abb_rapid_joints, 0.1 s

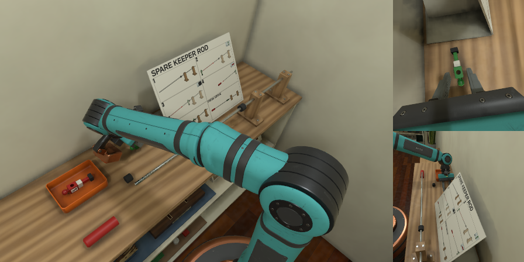R joints -9 0 113 -30 71 -77, 631 -10 42, 5 -46 -88, -99 -12 1, 38. Base. Camera 101 322 799, 41 -52 -75, -71 -70 10
MoveAbsJ [-9.5,-0.4,113.5,-29.6,71.0,-76.8], vmax, fine, tool0;
g_MoveTo 38.0;
Set_base [0.0,0.0,0.0];

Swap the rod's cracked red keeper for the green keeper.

MoveAbsJ [-9.1,0.1,114.8,-30.0,69.1,-76.2], vmax, fine, tool0;
Set_base [0.0,-0.1,0.0];
